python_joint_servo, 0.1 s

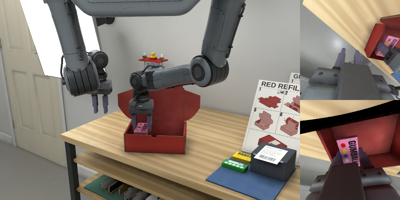R joints 10 -6 -42 69 -12 -79 57, 368 52 77, 0 0 -100, -4 -100 0, 51. L joints -5 -12 19 102 -74 -100 54, 355 219 162, 0 0 -100, 0 -100 0, 30. Torso joints 685. Base. Camera -851 -106 588, 95 10 -30, 9 -100 -2
right.servo_j([0.169, -0.098, -0.736, 1.201, -0.217, -1.386, 0.997])
right.gripper.move(0.051)
left.servo_j([-0.084, -0.212, 0.330, 1.773, -1.299, -1.751, 0.942])
left.gripper.move(0.030)
torso.move(0.685)
base.move(0.000, 0.000, 0.000)

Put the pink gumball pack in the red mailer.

right.servo_j([0.206, -0.116, -0.761, 1.046, -0.190, -1.265, 0.990])
right.gripper.move(0.049)
